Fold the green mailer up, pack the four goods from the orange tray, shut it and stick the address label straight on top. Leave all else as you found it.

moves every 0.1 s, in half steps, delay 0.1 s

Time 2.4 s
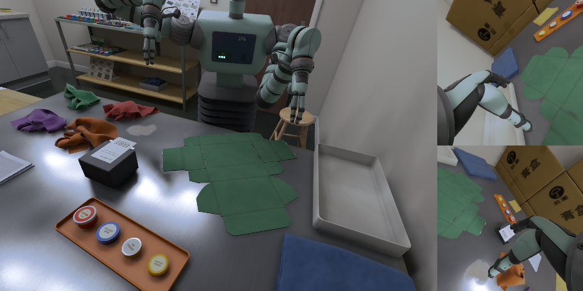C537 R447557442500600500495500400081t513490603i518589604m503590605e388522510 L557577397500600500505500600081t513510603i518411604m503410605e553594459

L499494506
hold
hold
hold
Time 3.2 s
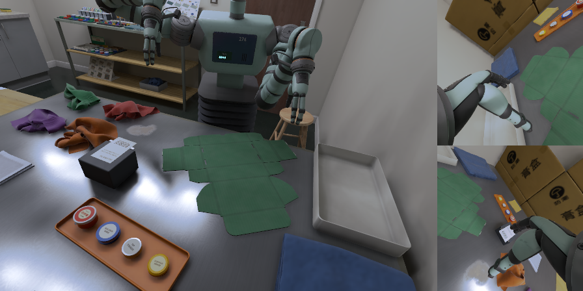C537 R446557443500600500495500400081t513490603i518589604m503590605e388522511 L556576397500600499505501600081t513510603i518411604m503410605e553593458

L488450480478500502500e550492476
L481436473471502502500e579488466
L472432473469506501500e593478461
L464438475470510499500e607468461
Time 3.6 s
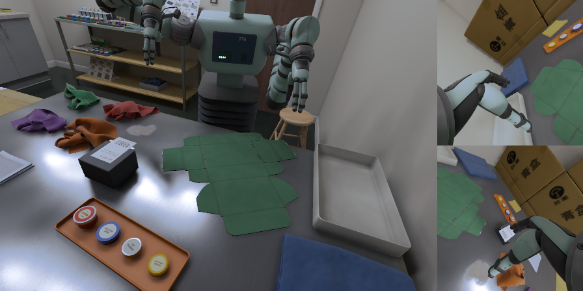C537 R446557443500600500495500400081t513490603i518589604m503590605e388522511 L553565391500598482506517598081t513510603i518411604m503410605e562591454

L459456479475512500500e620456466
L465484485484512500500e627448478
L482516487493510501500e629440487
L503542490503506502500e625436502
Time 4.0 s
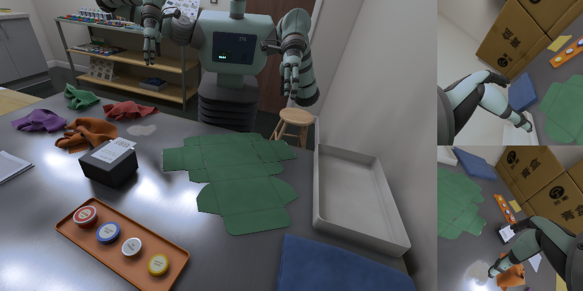C537 R446557443500600500495500400081t513490603i518589604m503590605e388522511 L544560385501594467515532593081t513510603i518411604m503410605e593578446

L525560491512500502500e613434511
L545566493516494504500e599436519
L556562495518490505500e582444526
L556548499515488506500e561454525
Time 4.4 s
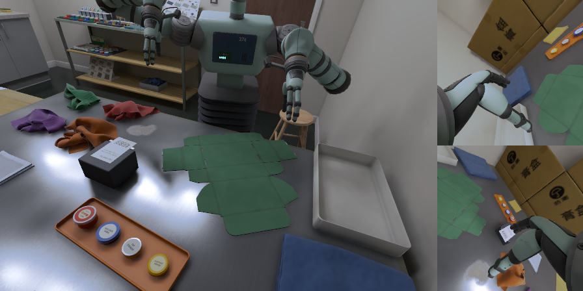C537 R447557443500600500495500400081t513490603i518589604m503590605e388522511 L552574383500597477510523597081t513510603i518411604m503410605e615565450

L545534502511490504500e542468519
L526518503508494502500e522482510
L511504501
L502498501
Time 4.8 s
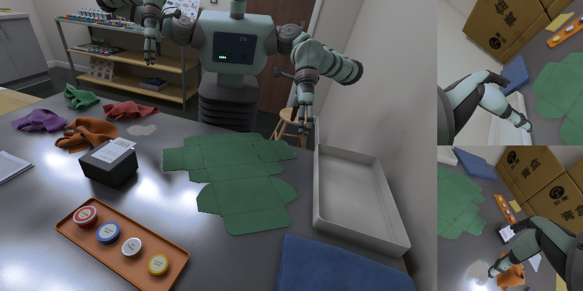C537 R447557443500600500495500400081t513490603i518589604m503590605e388522511 L559579384499599483505517598081t513510603i518411604m503410605e621560453

hold
hold
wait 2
L501494503
L502494505
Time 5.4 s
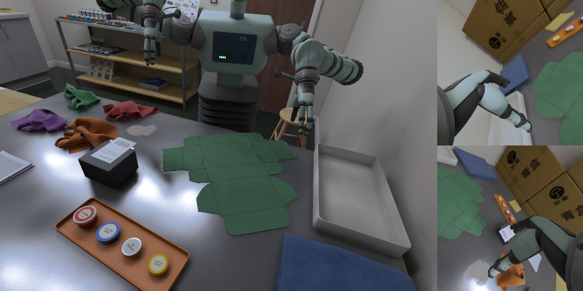C537 R447557443500600500495500400081t513490603i518589604m503590605e388522511 L559579384499599483505517598081t513510603i518411604m503410605e621560453

hold
L501496503
hold
hold
R501496498
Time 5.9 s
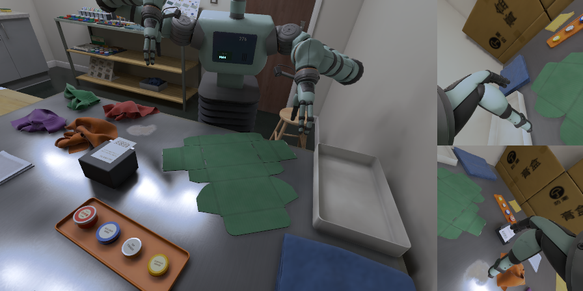C537 R447557443500600500495500400081t513490603i518589604m503590605e388522511 L559579384499599483505517598081t513510603i518411604m503410605e621560453

R503496483497500498500
R505498455493498496500
R508502420489496496500
R514512393486498497500
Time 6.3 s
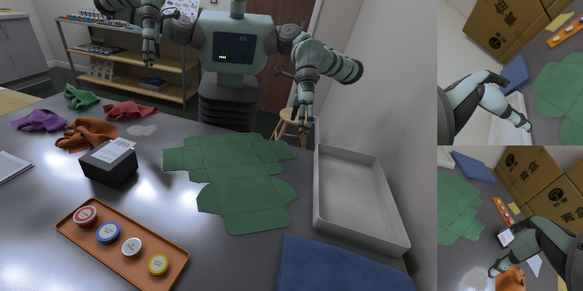C537 R447557435502600497496497400081t513490603i518589604m503590605e388524506 L559579384499599483505517598081t513510603i518411604m503410605e621560453

R521526377486500497500
R530542370486500497500
R540554376486502501500
R546564393488502505500e558584404
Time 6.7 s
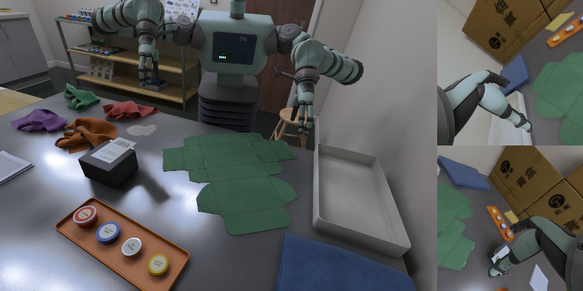C537 R454566404504599487496487401081t513490603i518589604m503590605e395543478 L558579384499599483505517598081t513510603i518411604m503410605e621560453

R548564415492502507500e560578421
R544556438493502508500e557562440
R533538461494502506500e542542462 L501496503
R519518483
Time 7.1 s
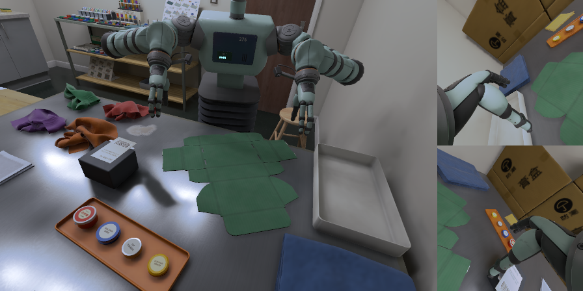C537 R463578389500599484495484401081t513490603i518589604m503590605e407555465 L559579384499599483505517598081t513510603i518411604m503410605e621560453

hold
hold
hold
hold
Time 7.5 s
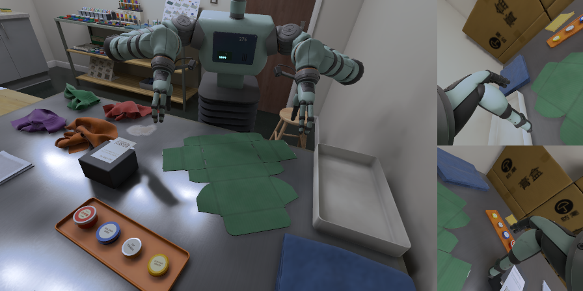C537 R464579388499598483495483402081t513490603i518589604m503590605e407556464 L559579384499599483505517598081t513510603i518411604m503410605e621560453

hold
hold
R500494504
hold
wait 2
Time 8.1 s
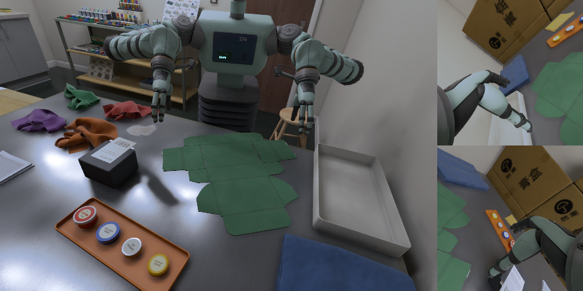C537 R464579388499598483495483402081t513490603i518589604m503590605e407556464 L559579384499599483505517598081t513510603i518411604m503410605e621560453

R501502503 L501502503
R502518501e502526492 L500518500e498522495
R500532500502500501500e501546487 L500532500e501538489
R500534500e499548486 L500534500e503540486
R500516500e496532491 L500518500e503526490
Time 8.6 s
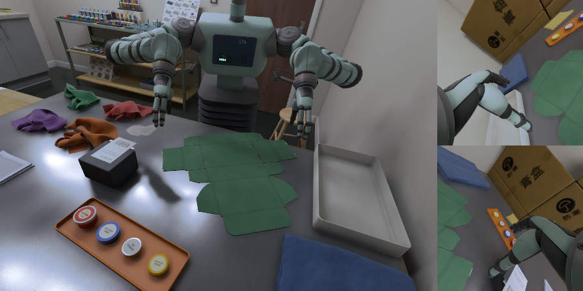C537 R464585388499599484495484401081t513490603i518589604m503590605e407564462 L559585384499599483505517598081t513510603i518411604m503410605e622566452

R500498504498500499500 L500500504e500508496
L500490509
hold
hold
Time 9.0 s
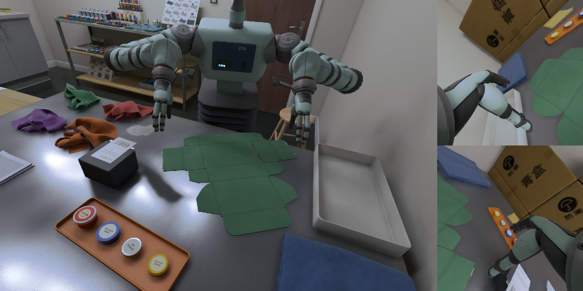C537 R464586388499599483495483402081t513490603i518589604m503590605e406565462 L559586384499599483505517598081t513510603i518411604m503410605e623567451

hold
R521528516504496500500 L495528525504496500500
R539556536509492500500 L490554554509492500500
R544564543511490501500 L490562563511490501500
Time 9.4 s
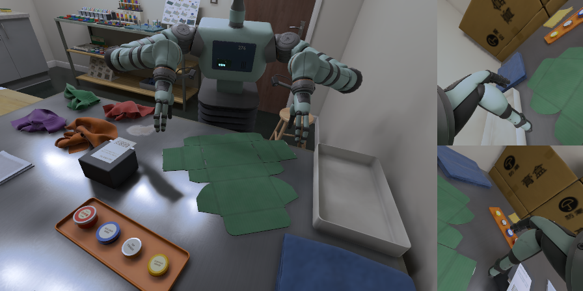C537 R467591391500599485497485401081t513490603i518589604m503590605e407568462 L558591388500599485503515599081t513510603i518411604m503410605e623569453

R544562543511490501500 L490562563511490501500
R544562541512490500500 L490564563512492500500
R542564540510490499500 L488566562512492500500
R539568536509492500500 L489568556512492500500
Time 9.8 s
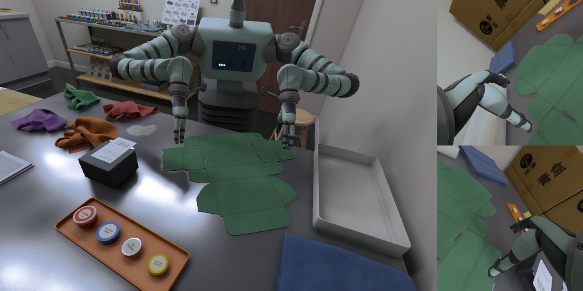C537 R476605400500600493505493400081t513490603i518589604m503590605e410576462 L556605402500600493496507600081t513510603i518411604m503410605e624575455

R532574529509494500500 L491572545509492500500
R518580517 L494578527
R505578507 L498580512
R500554504500498500500 L500556504
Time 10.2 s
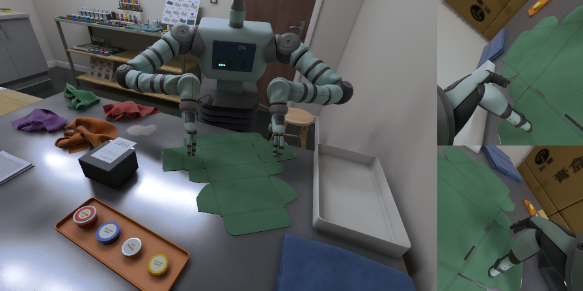C537 R482623405500600498508498400081t513490603i518589604m503590605e414586464 L554623410500600498491502600081t513510603i518411604m503410605e623585459

R501528503 L499528502
R501518503 L501516503
R501518503 L501516503
L500516500503500499500
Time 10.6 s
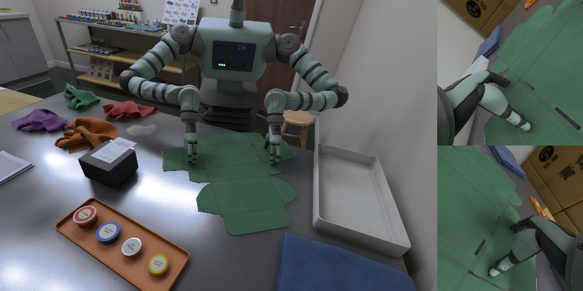C537 R482629406500600497509497400081t512490603i518589604m503591604e414588465 L554629410500600497491503600081t513510603i518411604m503409605e623587460

R498516499 L501516498
Rm501498501 Lm500502501
Rt501500500
Rm501498502 Lm500502502
Rt501500500
R500514500m502498502 L500514500
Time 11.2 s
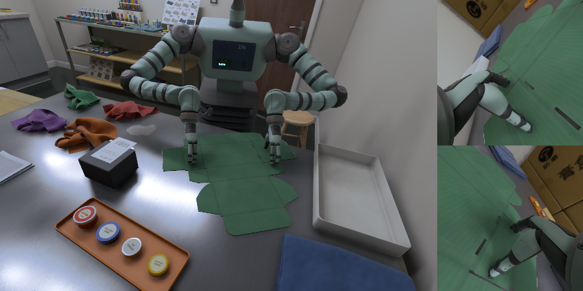C537 R482629406500600497509497400081t512489603i518589604m503591604e414588465 L554629410500600497491503600081t513511603i518411604m503410604e622588460

R498514503503502499500t502501500m502497502 L499514497504502500500m500502502
R496514507503504499500 L498514495503504502500
R492514514503508499500 L494514490503508502500
R489514519502512501500t502499500m500495502 L492514486504512500500t501498501
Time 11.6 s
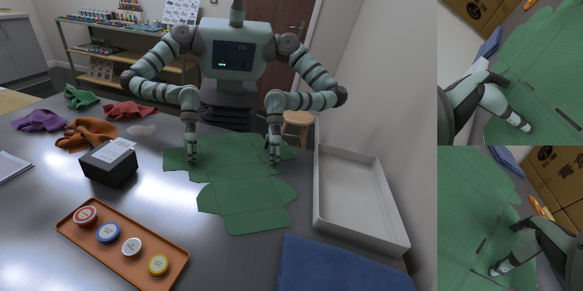C537 R482629406500600497507497400081t512491603i518589604m505593605e414588465 L554629409500600496493504600081t512513602i518411604m502412605e622588460

R487514527502516501500m499493502 L486514483504516500500m503499502
R485514531500518500500m498492502 L481514480506518501500t501496502m503498502
R483514530501518498500t501498499m498491502 L480514479506520501500t502495502
R486514529503518499500m498491501 L481514480506520501500t502495502m504497501
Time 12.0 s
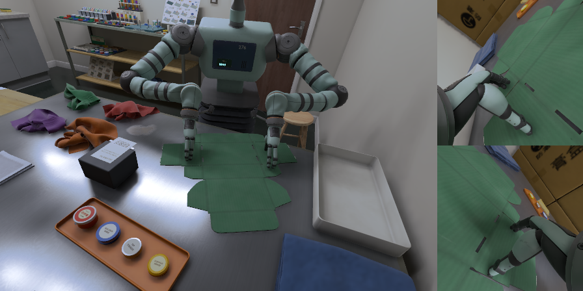C537 R479629413500600497493497400081t514490603i518589604m505593605e412590468 L550629405500600496506504600081t512513602i518411604m502411606e621586458

R487514527502516501500t500499499m497491501 L482514483506516501500t503495502
R489514524502514501500m497491501 L484514484506514501500m504498501
R493514517503510499500t501501500m498491502e498506503 L488514489506512501500t503495502
R496514511503506499500t501503501 L492514493
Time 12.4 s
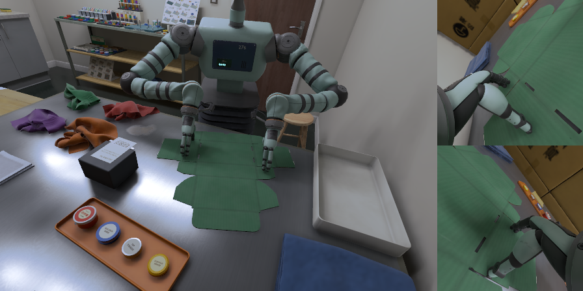C537 R477629417499600497484497401081t514488602i518589604m504591605e412592470 L548629402500600496516504599081t512512603i518411604m504410605e620586457

R496514507t500504501 L493514496t503495502
Rt500505501m498490502 L495514497504502500500
Rt499506502 Lt503494502
Rt499507502m499489502
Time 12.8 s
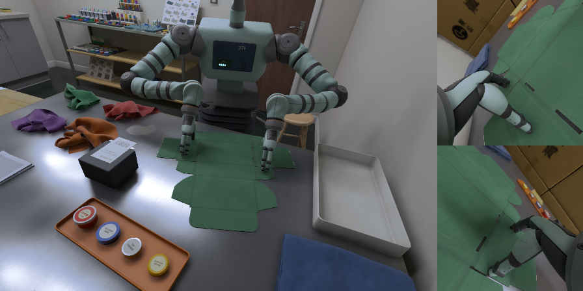C537 R477629418499600497483497402081t514490603i518589604m503591605e412592469 L547629402500600496517504598081t512512603i518411604m504410606e620586456

Rt499507502m499489502 Lm502499500
Rt499508502m499489502 Lt503493502
Rt499507501
Rt499506501
R496506500t498505500m500492502 L497504498
R496484500t498503500 L495482497504502500500
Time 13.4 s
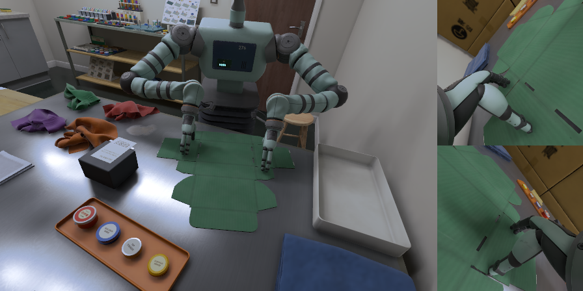C537 R477628418499600497483497402081t514492603i518589604m503587605e412592469 L547629402500600496517504598081t512511603i518411604m503410605e620586456

R485472506499498497500m500495501 L502468505502498505500t503493502
R470478520492490493500t500497501m500502500 L516468525495490513500t500499501m500501500e534484521
R462490536486484492500t501496501m501507499 L526478547491486520500t498504499m498501500
R460496539484482491500t501496500m501507499 L528486557488484521500
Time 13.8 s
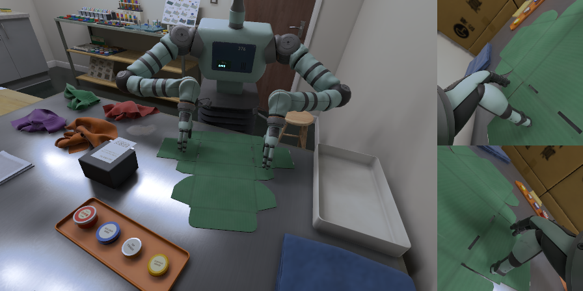C537 R473625420503600494487494401081t512493604i518589604m503583607e403588477 L549624404493600495513506599081t515506605i518411604m505410606e626583461

R467500530488484493500m501505499 L518498563490486513500t499504499
R484500512m500503499 L499512571497492498500t499502499
R496504500 L492518560500496488500
R498510499 L494518531
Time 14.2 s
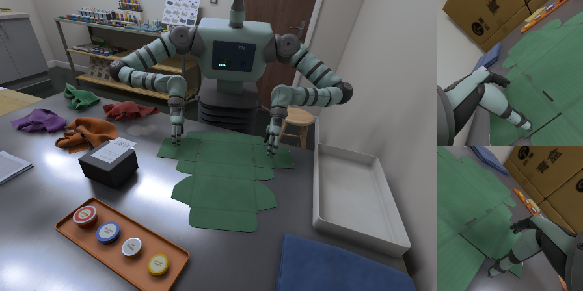C537 R467625424508599487496487401081t513490603i518589604m504589606e397585485 L551624419488599488504512599081t513510603i518411604m503410606e629588467

R501514503 L497516510
R501514503 L501514503
R501512503 L501510503
R502506501 L501508503
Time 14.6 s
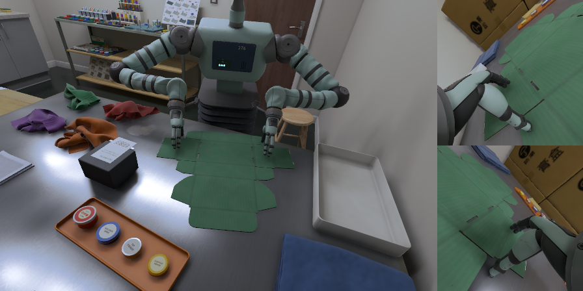C537 R467628424508599487496487401081t513489603i518589604m503590605e397587485 L551627421491599488504512599081t513511603i518411604m503410606e629590468

hold
hold
hold
hold
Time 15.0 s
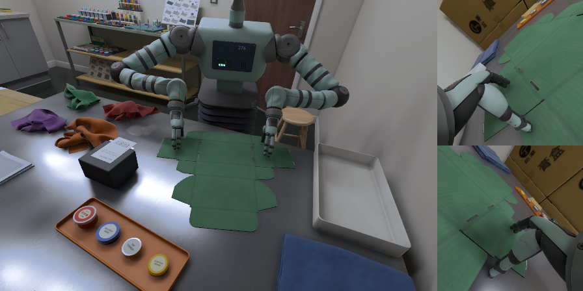C537 R467628424508599488496488401081t513489603i518589604m503590605e397587485 L551628421491599489504511599081t513512603i518411604m503410606e628590467

R505502503 L501514503
R511502501497500496500 L501522503
R516500500497498485500 L501522503t500497501
R521502500498496476500 L499522502
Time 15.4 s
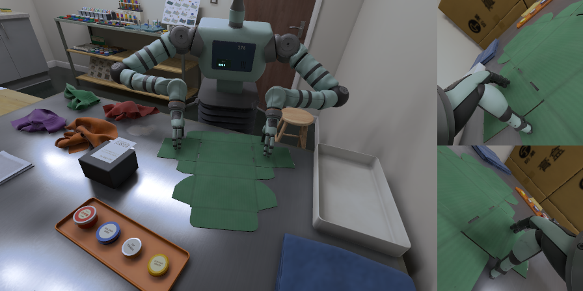C537 R469628424513598488496488401081t510489603i518589604m503590605e397587486 L550628421491599491504509599081t512512602i518411604m503410606e628590467

R522502498496496470500t504501501 L498520503t501496501
R521502500496498470500 Lt502495501
R513502501497498480500t506503502 L500520504t503494501
R509502500499500490500t510503502 Lt504494501
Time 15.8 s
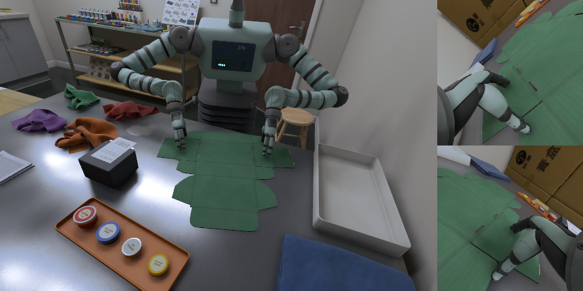C537 R472628424531594488497488401081t506487602i518589604m503590605e395587490 L550628421491599492504508600081t510512602i518411604m503410606e628590467

R507502499497500485500t512504502 L502520501t505494502
R505500498497500473500t513504502 Lt506494502
R503496499497500469500t515505503 Lt507494502
R503494499495498468500t516506503
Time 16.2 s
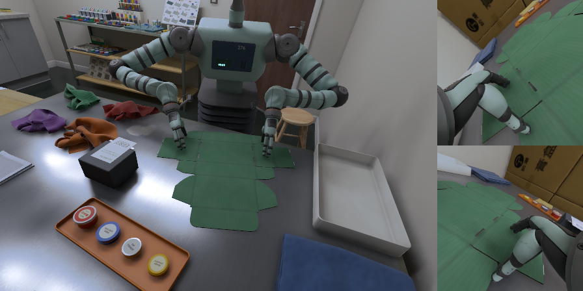C537 R472628424546588488497489401081t506487601i518589604m503590605e392585495 L550628421491599492504508600081t509512602i518411604m503410606e628590467

R506488501497498469500t517507503 Lt508493502
R511484501498500471500t518507503e495498518
R514482499499502481500t519507503 Lt509494501
R522480498t521507503 Lt510495501
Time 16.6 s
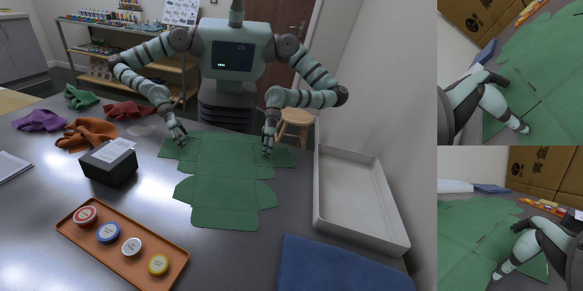C537 R472625424561578489498488401081t507487602i518589604m503590605e390583498 L550628421491599492505508600081t509512602i518411604m503410606e628590467

R529476498499504502500t521508503 Lt512494502
R533474498499506506500t521509503
R542476498500506509500t521511504 L503520499t514494502
R554480498500506512500t521512504 Lt515494502
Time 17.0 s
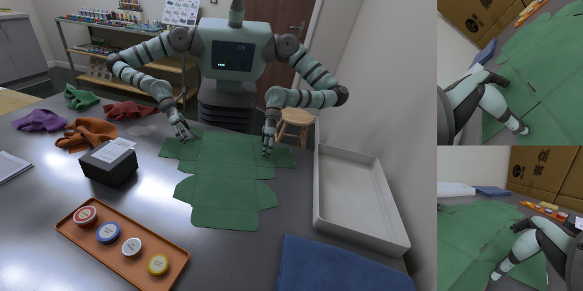C537 R476618424558581490499488401081t510485601i518589604m503590605e391581493 L550628421492599492505508600081t508513601i518411604m503410606e628589467

R564490500499508513500t521513503 L503520502t516493502
R568506497497510517500t516514503 L504520500t517494502
R558510496496508516500t504508501 Lt516494501
R545520498497504517500t500502500 L499520502
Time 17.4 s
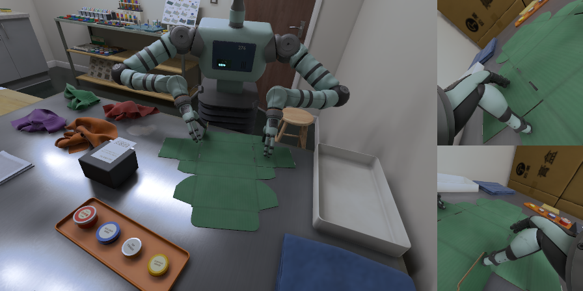C537 R489618423548587488497488401079t531497605i518589604m503590605e401591482 L551628421491599493505508600081t513513602i518411604m503410606e629589467

R537526500499504518500t498499500
R532526500501504519500t494496500 Lt512494501
R524526498501502519500t492495500
R517524498500502516500t495494499
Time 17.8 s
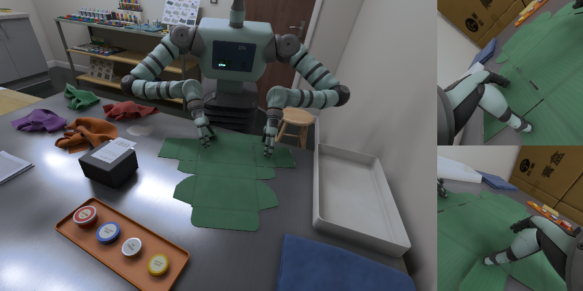C537 R496625423534593487496488401081t526495605i518589604m503590605e411598475 L551628421491599492505508600081t513512602i518411604m503410606e629589467

R507526499500502509500t496494499e517510491
R502524501500500504500t494495498
R500526504t492495499
Rt488495498 Lt512494501
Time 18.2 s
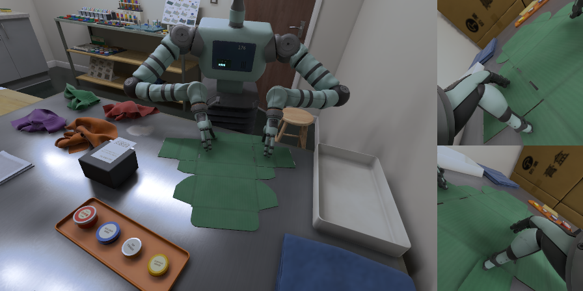C537 R497627423531595489496489401081t526493604i518589604m503590605e413598473 L551628421491599492505508600081t513512602i518411604m503410606e629589467

Rt487493498
Rt485493498
Rt484494498 Lt511494501
Rt483497498
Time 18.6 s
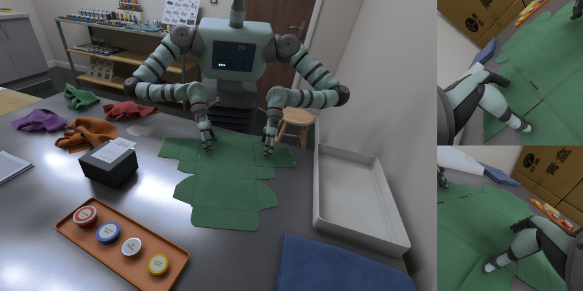C537 R497627423531595490496491400081t522487602i518589604m503590605e413598473 L551628421491599493505508600081t513512602i518411604m503410606e629589467

Rt482499499
R501518503t480502499
R498518499t481505500 L498510499
R496518495t482507500 L502492497
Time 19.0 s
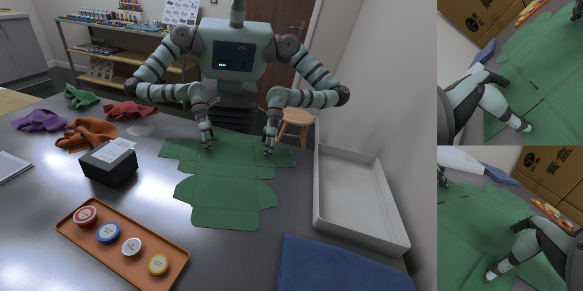C537 R497627423530595491496491400081t515481600i518589604m503590605e414598473 L552628421491599493505508600081t514512602i518411604m503410606e629589467

R494516494t484510502 L521482496t509495501e523482513
R492514493t484513503 L550482501t499499501e549458532
R492512493t483517504 L552492506t492502501
Rt484520505 L527504506t491502501
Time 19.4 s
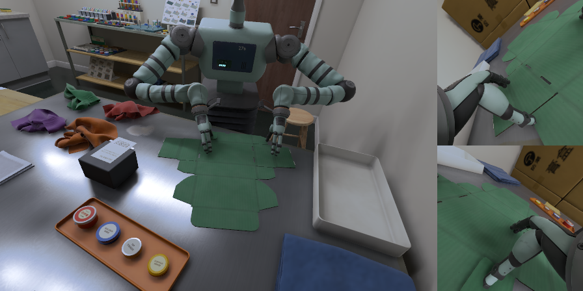C537 R497628422530595490496491400081t515478598i518589604m503590605e414598473 L560626421491599489504512599081t520508604i518411604m503410606e636583472

Rt483523505 L503512502t493502500
Rt483525505 L495514497
Rt484527506 L492512498
Rt485528505 L491506500
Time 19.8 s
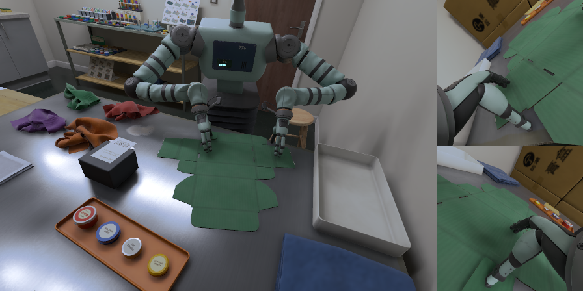C537 R497628422530595490496491400081t513479599i518589604m503590605e414598473 L560628421491599488504512599081t513511603i518411604m503410606e636584473

R495516497t485530505 L488502500501500507500
R496516495t486532505 L484502500500502521500t501500500
R497516494t486533505 L479502500500504528500t502500500
R497516494t487533505 L478504499501504531500
